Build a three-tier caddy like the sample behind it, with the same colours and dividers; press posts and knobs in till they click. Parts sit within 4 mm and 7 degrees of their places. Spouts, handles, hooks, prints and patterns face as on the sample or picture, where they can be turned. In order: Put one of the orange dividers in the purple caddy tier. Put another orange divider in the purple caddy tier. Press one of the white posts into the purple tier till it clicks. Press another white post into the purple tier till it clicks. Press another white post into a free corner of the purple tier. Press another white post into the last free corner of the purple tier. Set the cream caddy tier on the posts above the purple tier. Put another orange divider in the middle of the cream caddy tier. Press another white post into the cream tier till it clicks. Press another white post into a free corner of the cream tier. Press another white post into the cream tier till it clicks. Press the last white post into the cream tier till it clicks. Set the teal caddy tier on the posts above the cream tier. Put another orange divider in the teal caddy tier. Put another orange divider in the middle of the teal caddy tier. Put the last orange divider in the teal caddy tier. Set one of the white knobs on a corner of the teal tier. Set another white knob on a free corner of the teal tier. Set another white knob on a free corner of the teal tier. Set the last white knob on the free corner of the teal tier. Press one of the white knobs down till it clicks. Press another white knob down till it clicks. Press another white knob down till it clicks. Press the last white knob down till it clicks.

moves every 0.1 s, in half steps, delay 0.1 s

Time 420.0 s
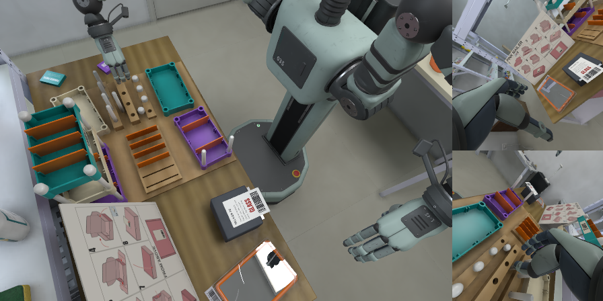C564 R428655398500600500545500411024t512521604i518558606m503558605r490558602e475592454 L575614272500600500584500554080t513510603i518411604m503411605r489410602e580554341

R446508555
R466514537
R483520519
R497524506
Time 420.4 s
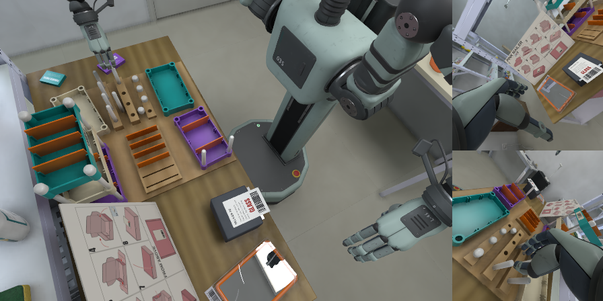C564 R418658408500600500545500411024t512521604i518558606m503558605r490558602e472599452 L575614272500600500584500554080t513510603i518411604m503411605r489410602e580554341

R503516501
hold
hold
hold
